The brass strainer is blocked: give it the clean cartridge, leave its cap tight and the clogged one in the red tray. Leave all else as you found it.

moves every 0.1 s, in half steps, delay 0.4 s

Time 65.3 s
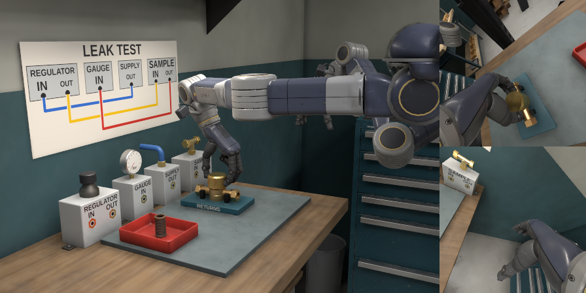C513 R570564587500600500435500576096t515488623i521606624m504606625r487607622l472604602e606566516 L497588530482598510413480545046t514486624i524425626m506426626r490457556l478458551e518529473

L504498505500410500500t501504500i500492500m501489499r500501504e490514461
L504500505500394500500m501494499r500502507l501502506
L502498506501388502500t500499500e488510434
L502498504501386502500m500502500r500499503l500500503e491502424
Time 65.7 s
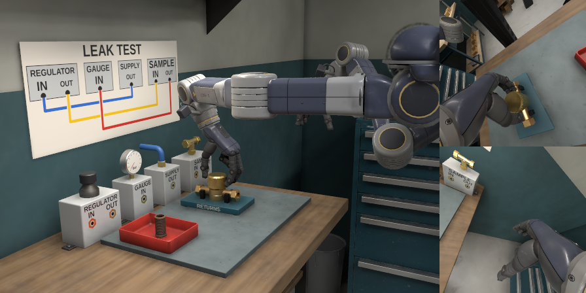C513 R570564587500600500435500576096t515488623i521606624m504606625r487607622l472604602e605566516 L497588530480598505405479523053t515489624i524421626m506421626r490457556l478458551e517530470

L499496503502384499500r500500502l500500502
L499498503502384499500r500500502l500500502e498494432
L499498503500390500500i500501500r500501502
L498498501501396502500e502470456
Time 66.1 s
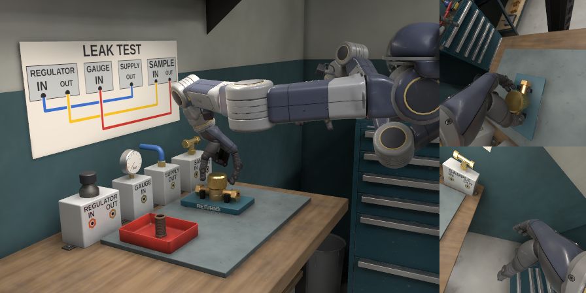C513 R570564587500600500435500576096t515488623i521606624m504606625r487607622l472604602e606566516 L497588530482598488417478448064t515492624i524414626m507413625r490459563l479461557e515532455

L498498501501400502500
L499498498502402499500e502456488
L499498498502404499500
L501498497500404500500
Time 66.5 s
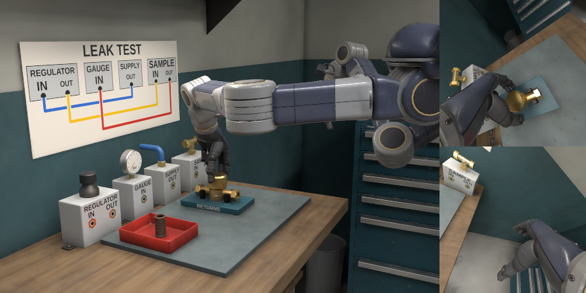C513 R570564587500600500435500576096t515488623i521606624m504606625r487607622l472604602e606566516 L496588530497598479484478404062t515492624i524415626m506415625r490459565l478461559e515528442

L501498497500404500500e500478526
L500498496500398500500
L500498494500392500500
L500498496500388500500
